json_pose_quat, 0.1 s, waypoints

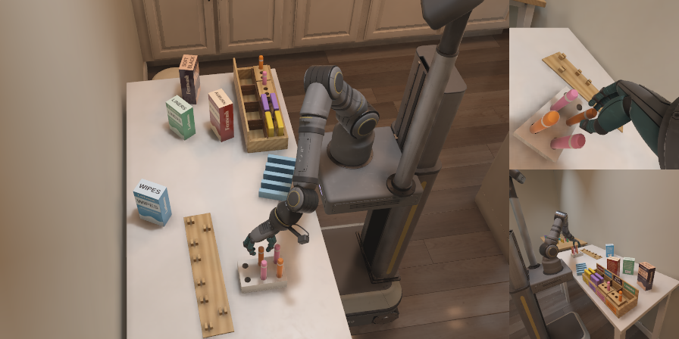R 402 341 115, 0 0 -100, 100 3 0, 28, tips 12 19 105, 18 60 105, 3 59 105. Base. Camera 534 1112 1373, -9 -64 -76, -99 14 1
{"arm": {"position": [0.402, 0.341, 0.115], "rotation": [0.001, -0.698, -0.716, -0.002], "gripper": 0.028, "thumb": [0.012, 0.019, 0.105], "index": [0.018, 0.060, 0.105], "middle": [0.003, 0.059, 0.105]}, "base": [0.000, 0.000, 0.000]}

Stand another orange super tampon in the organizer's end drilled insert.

{"arm": {"position": [0.401, 0.341, 0.115], "gripper": 0.024, "thumb": [0.012, 0.023, 0.105], "index": [0.018, 0.058, 0.105], "middle": [0.003, 0.056, 0.105]}, "base": [0.001, -0.001, 0.000]}
